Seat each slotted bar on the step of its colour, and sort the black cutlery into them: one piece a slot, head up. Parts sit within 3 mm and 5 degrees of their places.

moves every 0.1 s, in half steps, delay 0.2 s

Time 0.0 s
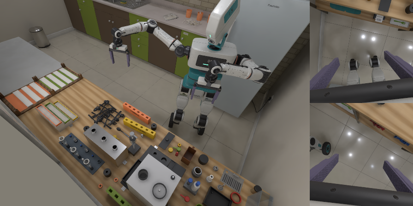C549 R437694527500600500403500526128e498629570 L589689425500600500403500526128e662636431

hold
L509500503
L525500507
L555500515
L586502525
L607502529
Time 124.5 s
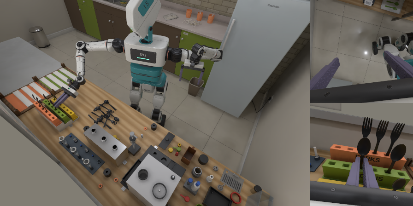C549 R326722429446528421417499556018e355670550 L574691475500600500403500523128e627657517

R515492523
R529486533502500499500
R543482540505500496500
R560480528514502490500
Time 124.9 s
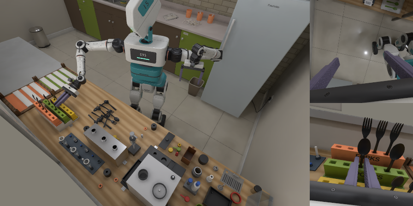C549 R328721432446528421417499556015e355669552 L574691475500600500403500523128e627657517

R583480507524504483500
R599492498536502475505
R604508505549502467500
R603522518553502461500
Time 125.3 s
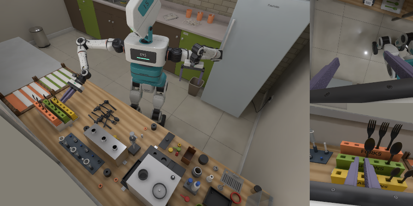C549 R341717438447540425418500558015e355666556 L574691475500600500403500523128e627657517

R602534528558500458500
R599542538560500455500e505498419
R598546544562500455500
R595548547562500455500
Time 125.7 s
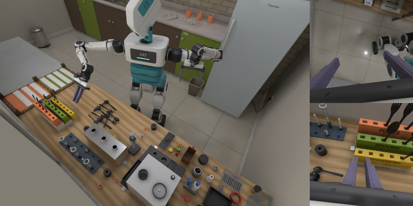C549 R363721442463577449419499558020e355667543 L574691475500600500403500523128e627657517

R591548548561502453500
R586550545558502456500
R574552541549502463500
R557550531538502472500
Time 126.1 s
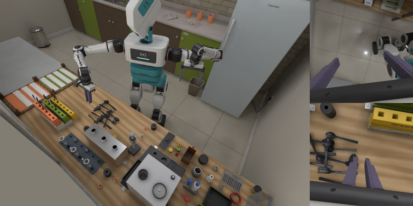C549 R384731452493599491419500559020e358669527 L574691475500600500403500523128e627657517

R533542520520500484500
R513532509508500493500
R503516503
hold
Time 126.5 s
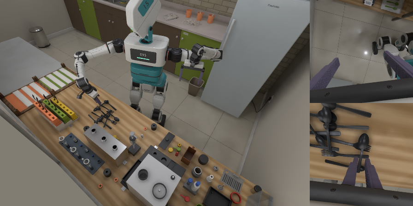C549 R396742459514597520419500559020e362674517 L574691475500600500403500523128e627657517

hold
R499514498
R499528496500502500500
R499534498
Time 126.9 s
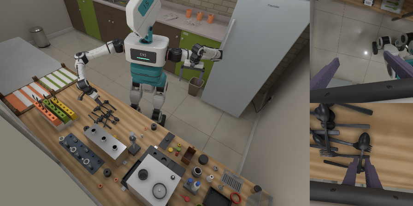C549 R397744460515597521420500559020e362675517 L574691475500600500403500523128e627657517

R498532499499502498480
R500520500
R500506500
hold
